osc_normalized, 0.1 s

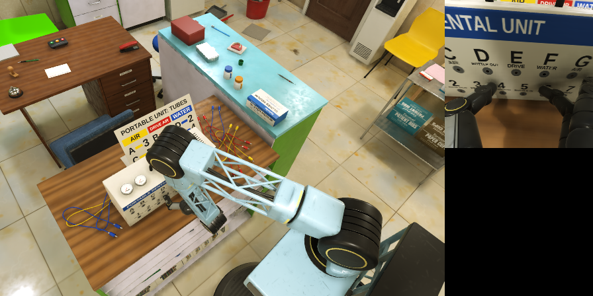R 663 74 84, 90 -5 -44, -5 -100 1, 84, tips 0 -57 175, 30 122 159, 0 51 175, -30 121 160. Base. Camera 148 449 1303, 36 -47 -80, -70 -71 9

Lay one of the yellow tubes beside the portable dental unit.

[0.004, -0.001, 0.001, 0.000, 0.000, 0.000, 0.09, 0.000, 0.000, 0.000, 0.000, 0.000, 0.000, 0.000, 0.000, 0.000, 0.000, 0.000, 0.000, 0.002, 0.000, -0.001]
